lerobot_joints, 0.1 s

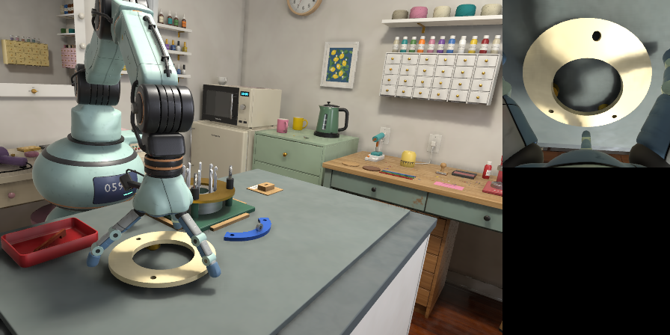R joints 20 54 65 2 56 -88, 599 -217 28, 0 0 -100, 38 92 0, 142, tips 0 -109 127, 93 54 130, -94 54 129. Torso joints 310. Base. Camera 1036 -553 334, -59 76 -25, 78 63 7
{"j1.pos": 19.7, "j2.pos": 53.9, "j3.pos": 65.0, "j4.pos": 2.2, "j5.pos": 56.2, "j6.pos": -88.3, "grip.pos": 100, "thumb_x.pos": 0.0, "thumb_y.pos": -108.7, "thumb_z.pos": 127.2, "index_x.pos": 93.2, "index_y.pos": 53.7, "index_z.pos": 130.4, "middle_x.pos": -94.4, "middle_y.pos": 54.4, "middle_z.pos": 129.5, "t1.pos": 309.6, "forward.pos": 0.0, "left.pos": 0.0, "turn_left.pos": 0.0}

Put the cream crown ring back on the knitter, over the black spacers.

{"j1.pos": 19.6, "j2.pos": 54.3, "j3.pos": 65.1, "j4.pos": 2.2, "j5.pos": 55.5, "j6.pos": -88.3, "grip.pos": 100, "thumb_x.pos": 0.0, "thumb_y.pos": -109.2, "thumb_z.pos": 126.9, "index_x.pos": 95.5, "index_y.pos": 55.0, "index_z.pos": 128.0, "middle_x.pos": -95.7, "middle_y.pos": 55.2, "middle_z.pos": 128.1, "t1.pos": 309.7, "forward.pos": -0.1, "left.pos": 0.0, "turn_left.pos": 0.0}
